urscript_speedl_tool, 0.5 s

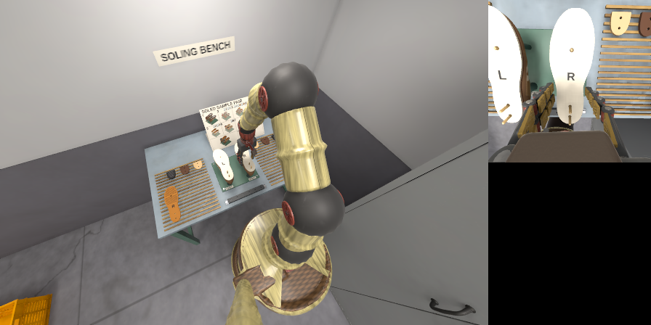R 16 806 526, 0 100 0, 89 0 47, 66. Base. Camera 956, 0 85 53, 100 0 0

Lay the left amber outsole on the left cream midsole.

speedl(in_tool([0.000, 0.004, -0.027, 0.00, 0.00, 0.00]), a=5)
rq_move(119)
set_base([0.000, 0.000, 0.000])
